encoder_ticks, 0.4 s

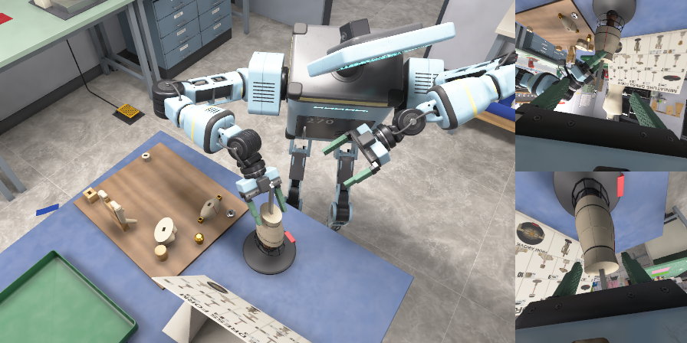R joints -45 121 82 121 83 -55 28, 534 -185 206, 50 40 -77, -62 78 0, 72. L joints -7 147 55 126 80 -10 52, 449 -19 333, 40 -79 -47, 89 45 -1, 110. Torso joints 389. Base. Camera 1129 -148 1092, -64 -8 -76, -12 99 0
1541,3422,2977,3422,2997,1426,2367,72,1965,3717,2679,3485,2956,1939,2639,110,389,0,0,2048

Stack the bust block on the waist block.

1560,3397,2982,3442,3019,1411,2358,72,1964,3716,2681,3486,2954,1937,2641,110,389,0,0,2048
